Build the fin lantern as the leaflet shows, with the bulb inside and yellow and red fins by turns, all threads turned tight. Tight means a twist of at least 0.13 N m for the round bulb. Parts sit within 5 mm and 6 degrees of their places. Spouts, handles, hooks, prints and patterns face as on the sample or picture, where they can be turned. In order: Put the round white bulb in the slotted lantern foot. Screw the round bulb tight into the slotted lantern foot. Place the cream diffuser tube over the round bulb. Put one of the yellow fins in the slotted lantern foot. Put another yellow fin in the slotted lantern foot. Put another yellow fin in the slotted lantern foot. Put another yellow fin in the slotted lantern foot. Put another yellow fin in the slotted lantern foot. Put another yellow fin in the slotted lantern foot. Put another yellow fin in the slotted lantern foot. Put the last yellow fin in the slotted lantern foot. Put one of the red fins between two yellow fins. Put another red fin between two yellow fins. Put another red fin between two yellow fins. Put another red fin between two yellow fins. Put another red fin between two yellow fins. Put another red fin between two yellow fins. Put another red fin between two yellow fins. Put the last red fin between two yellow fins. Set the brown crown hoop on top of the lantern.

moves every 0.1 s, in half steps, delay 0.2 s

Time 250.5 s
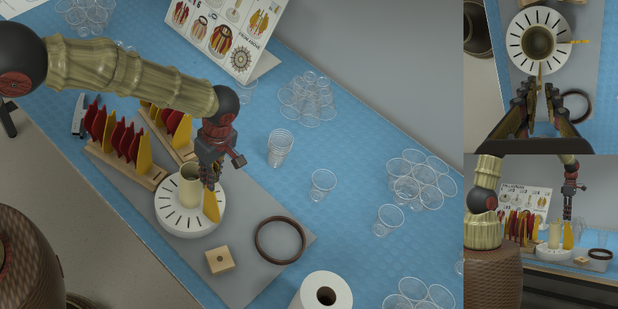C555 R514754406500600500576500565014e430631371

R400498584500580500500
R400502582500582502500
R399500580500582502500
R399500578502580502500
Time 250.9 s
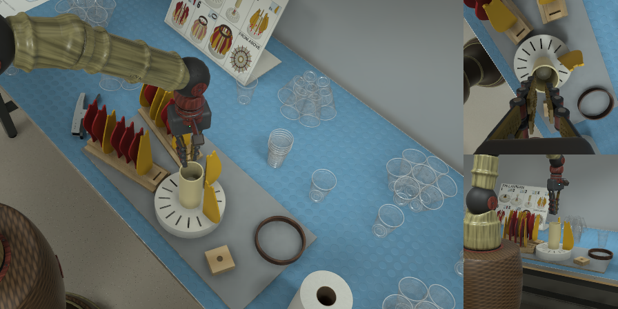C555 R496753422501600500598499519014e419628375

R403500577502578500500
R414508566502568502500
R432514552500554502500
R458524530500534502500
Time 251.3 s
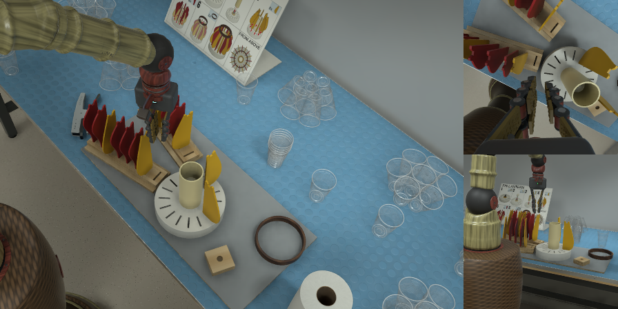C555 R476753438501600500594499465014e411626379

R481526515502518502500
R494516501
hold
R497496497
